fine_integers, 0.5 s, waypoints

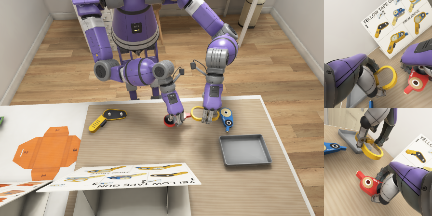R 509 96 878, 1 0 -100, 98 17 1, 45, tips 13 17 124, 24 75 125, 7 78 125, -10 43 56. L 560 202 947, 0 0 -100, -96 27 0, 52, tips 15 -11 124, 24 -80 125, 7 -78 126, -11 -43 56. Base. Camera 957 -54 1591, -58 11 -81, 20 98 0
50934,9575,87780,20167,24024,104,4481,1285,1677,12426,2400,7490,12519,683,7827,12519,-1025,4296,5609,55983,20188,94712,-19007,25012,-61,5248,1452,-1113,12445,2352,-7956,12535,658,-7765,12570,-1069,-4339,5611,0,0,0

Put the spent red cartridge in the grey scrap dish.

50915,9637,87793,20164,24021,113,3020,1903,6664,10340,2056,4846,11722,489,5113,11571,-1024,4306,5612,55964,20252,94702,-19009,25020,-57,3749,1951,-6285,10556,2094,-5053,11824,562,-5212,11726,-1068,-4347,5613,5698,7903,2476
